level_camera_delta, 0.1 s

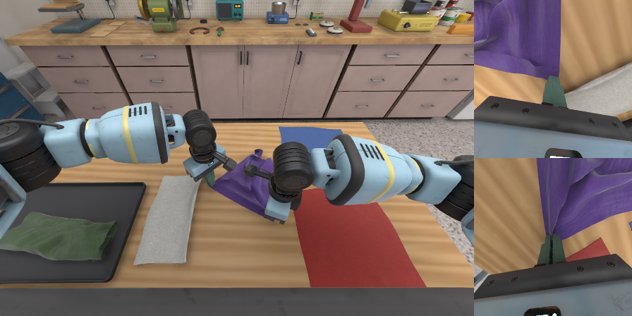R 100 476 218, -2 100 2, 35 -1 94, 3. L -83 482 325, 3 100 -2, -72 0 -69, 0. Base. Head 0 49. Camera 1357, 0 75 66, 100 0 0

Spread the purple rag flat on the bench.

R504500498500500500503 L500501500500500500500 B500500500
